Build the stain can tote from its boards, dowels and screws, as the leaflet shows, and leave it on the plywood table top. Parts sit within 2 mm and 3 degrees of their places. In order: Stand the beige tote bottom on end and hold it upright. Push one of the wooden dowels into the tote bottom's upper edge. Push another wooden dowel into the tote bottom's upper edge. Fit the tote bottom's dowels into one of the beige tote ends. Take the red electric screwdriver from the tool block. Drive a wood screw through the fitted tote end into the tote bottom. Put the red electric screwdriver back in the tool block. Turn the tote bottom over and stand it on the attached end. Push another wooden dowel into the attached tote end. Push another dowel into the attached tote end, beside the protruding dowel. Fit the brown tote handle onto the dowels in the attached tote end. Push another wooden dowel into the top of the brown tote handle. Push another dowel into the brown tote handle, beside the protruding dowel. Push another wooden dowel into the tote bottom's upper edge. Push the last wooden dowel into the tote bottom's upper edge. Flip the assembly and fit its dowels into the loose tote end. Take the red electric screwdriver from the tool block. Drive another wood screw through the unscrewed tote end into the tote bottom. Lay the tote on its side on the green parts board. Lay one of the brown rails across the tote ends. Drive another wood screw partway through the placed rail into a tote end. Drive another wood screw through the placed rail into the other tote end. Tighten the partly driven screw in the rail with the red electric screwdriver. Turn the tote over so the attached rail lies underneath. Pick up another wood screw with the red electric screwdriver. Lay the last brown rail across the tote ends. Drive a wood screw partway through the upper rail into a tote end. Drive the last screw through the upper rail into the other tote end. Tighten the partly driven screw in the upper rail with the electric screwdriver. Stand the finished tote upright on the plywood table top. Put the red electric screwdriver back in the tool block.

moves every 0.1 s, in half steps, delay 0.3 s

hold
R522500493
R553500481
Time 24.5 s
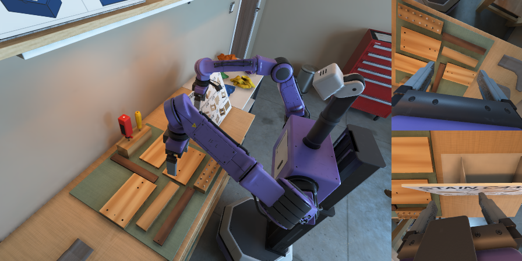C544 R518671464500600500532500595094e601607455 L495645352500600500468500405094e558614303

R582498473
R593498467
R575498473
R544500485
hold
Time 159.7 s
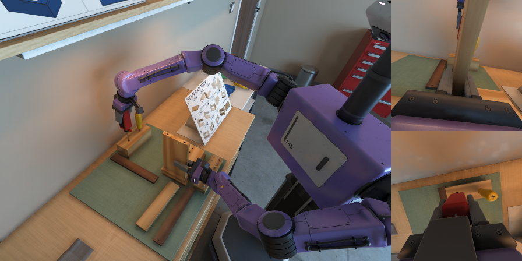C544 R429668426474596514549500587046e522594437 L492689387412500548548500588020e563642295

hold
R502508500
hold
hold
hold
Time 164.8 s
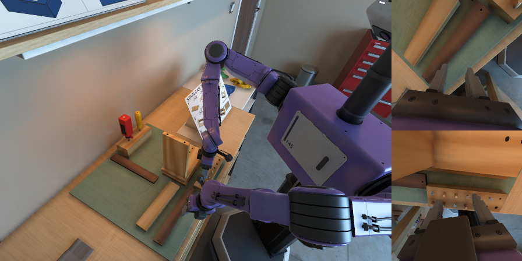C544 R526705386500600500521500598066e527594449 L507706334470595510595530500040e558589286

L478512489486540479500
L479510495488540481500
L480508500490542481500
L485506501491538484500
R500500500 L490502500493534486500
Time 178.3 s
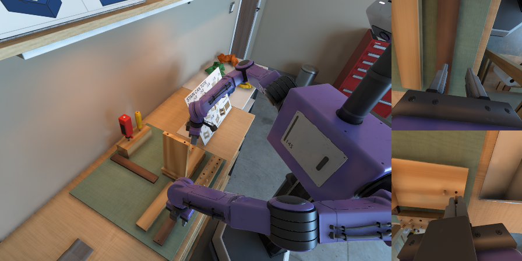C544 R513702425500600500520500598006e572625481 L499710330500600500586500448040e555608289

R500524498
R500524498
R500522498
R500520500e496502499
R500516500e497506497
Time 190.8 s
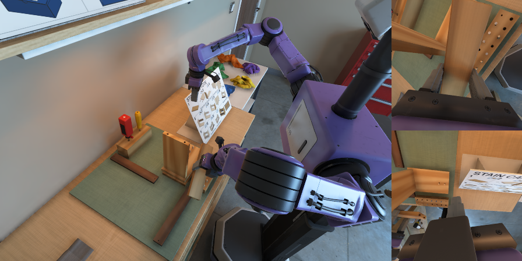C544 R508648444501600500521499598000e583576478 L518681373462585537590543491055e532575293

L500460592545480510500
L496462585543480507500
L493464580543480509500
L490466574543480507500
L489470569543480507500
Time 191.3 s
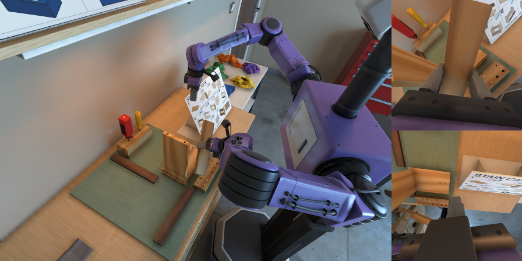C544 R508648444500600500520500598000e583576478 L521672395450567554585548520055e527586300

L485472560541478507500
L482476555541478507500
L480482547542478505500
L479486542542478505500
L478492534540478505500
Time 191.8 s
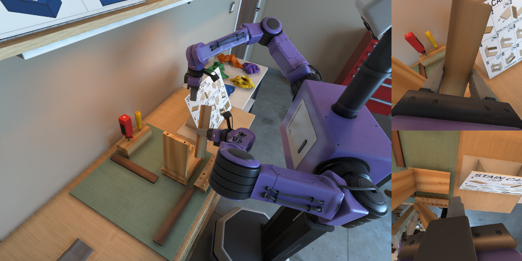C544 R508648444500600500520500598000e583576478 L519664411437545564578542547055e525596310

L477498530540476505500
L477508522540476505500
L478518516540476503500
L480532508540476503500
L483546504538476502500
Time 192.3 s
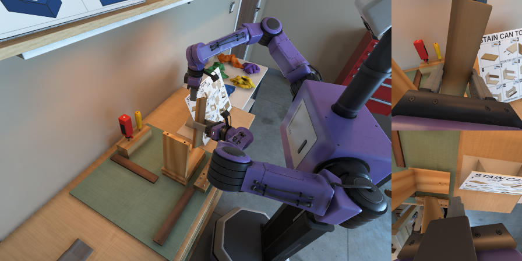C544 R508648444500600500520500598000e583576478 L514661420425522563566525570055e526606320

L488560499530480502500
L494564499522484503500
L498546498
L500524498
hold
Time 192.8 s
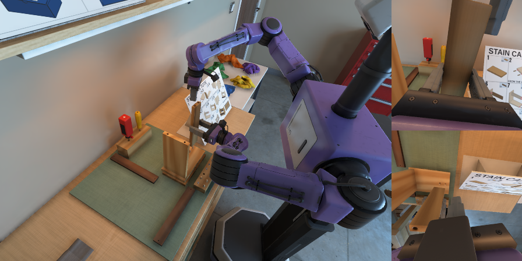C544 R508648444500600500520500598000e583576478 L510668423415504552552503585055e530619330

hold
hold
hold
hold
R502500502
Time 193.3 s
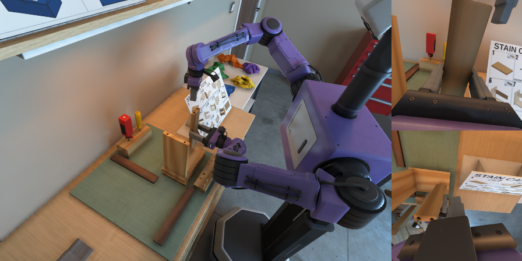C544 R508648444500600500520500598000e583576478 L509675423413501549549500587055e532625333

hold
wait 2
L500510500502502502500
L500520500
L500526500
L500520500
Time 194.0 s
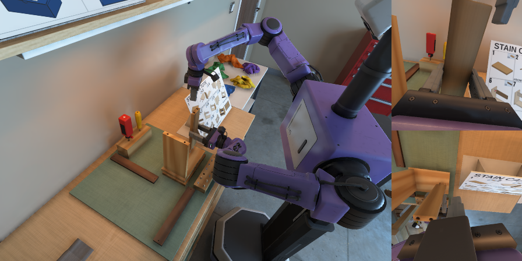C544 R508648444500600500520500598000e583576478 L509675423413501549549500587055e532625333

L500516500
L500512500
L500512500
L500514500
L498514502498500498500
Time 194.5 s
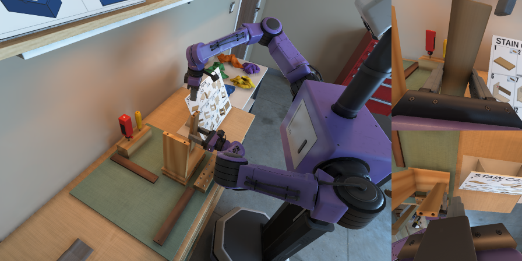C544 R508648444500600500520500598000e583576478 L509679423413500549549500587055e533627333

hold
hold
hold
R500492480
R504484454
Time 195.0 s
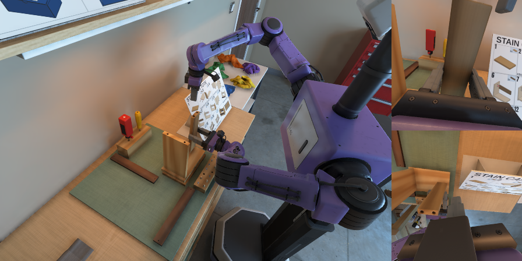C544 R508647444500600501520499598000e583576478 L509680423413499549549500587055e534628334

R506474424
R509474412e482472468
R509484410e479476467
R509502420e478486471
R506526446498500500500
R502540474
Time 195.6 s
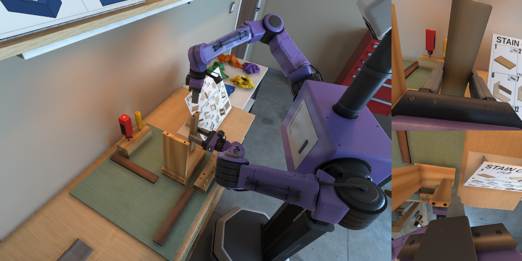C544 R510644433500600501520499598000e581572474 L509680423413499549549500587055e534628334

R497534495
hold
hold
hold
hold
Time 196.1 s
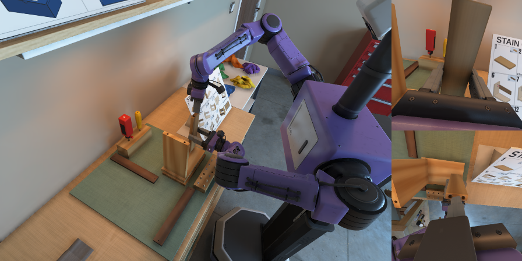C544 R511648422500600500520500598000e577571469 L509680423413499549549500587055e534628334

hold
R495502503
hold
R495502503
R495502503
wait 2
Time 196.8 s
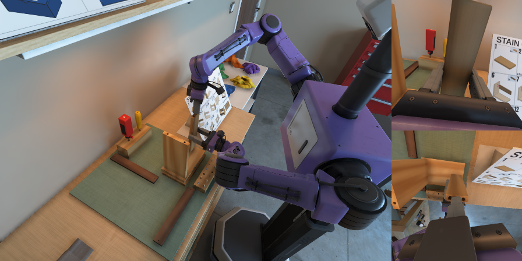C544 R511648422500600500520500598000e576572470 L509680423413499549549500587055e534628334

hold
R495512503
R493522505 L498512502
R490536506 L496518501
R490542506 L493526503
R490546506 L491530504499500496500
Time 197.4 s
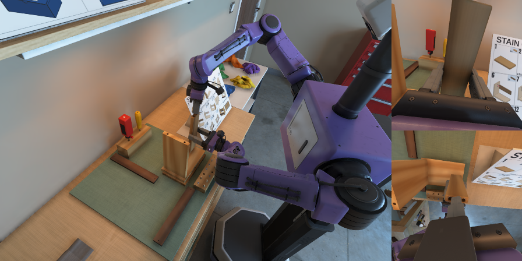C544 R511649422500600500520500598000e576572469 L509680423413499549549500587055e534628334

R490552508e485524505 L490532506
R488558510 L489534506
R487564512 L488534508
R486506507498500498510 L488506508498500498500
R486508507498500498505
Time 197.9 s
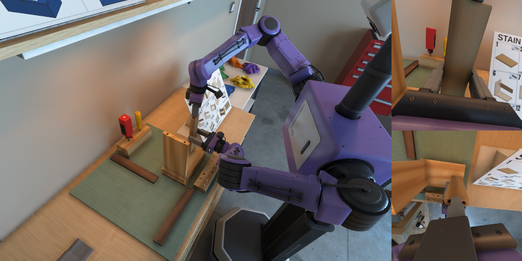C544 R510653422499600500520500598000e574574469 L509682423413499549549499587055e535630334

R484508507
hold
hold
R491508504
R489508506500500500520 L490502506500500500517
